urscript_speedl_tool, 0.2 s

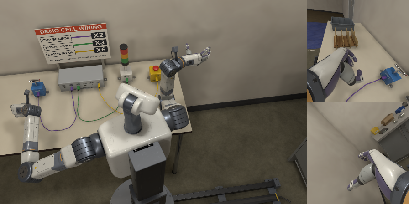R 244 1146 1171, 29 14 95, 96 -4 -29, 96, tips 15 -12 123, 21 106 124, 4 106 125, -13 107 122, -28 104 102. L -744 1476 1026, -11 71 70, 99 0 15, 16, tips 17 -25 107, 17 -69 108, 6 -43 74, -10 -40 66, -21 -39 59. Base. Camera 1647, 1 81 58, 100 -1 0

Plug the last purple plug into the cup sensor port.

halt
